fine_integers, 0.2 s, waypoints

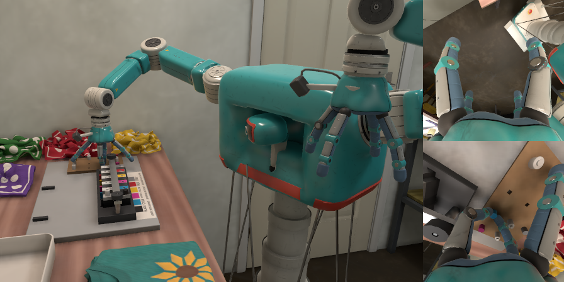R 351 -506 42, 1 1 -100, -56 -83 -1, 7, tips 0 -10 122, 95 0 110, 0 10 122, -93 0 111. L 316 333 301, 1 1 -100, 0 -100 -1, 126, tips 0 73 123, 73 0 123, 0 -73 123, -73 0 123. Base. Camera 817 598 488, -62 -73 -30, -77 64 3
35068,-50567,4169,-29939,9140,-40,690,0,-1036,12222,9488,0,10963,0,994,12229,-9318,0,11088,31641,33257,30094,-31339,24,-137,12610,0,7272,12312,7279,0,12309,0,-7278,12309,-7281,0,12308,0,0,0

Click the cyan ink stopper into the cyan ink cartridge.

35022,-50561,4245,-29938,9140,-40,0,0,939,10796,8988,0,11363,0,-1806,10129,-8818,0,11488,31648,33266,30090,-31339,23,-136,12610,0,7273,12311,7279,0,12309,0,-7278,12309,-7281,0,12308,4,0,0
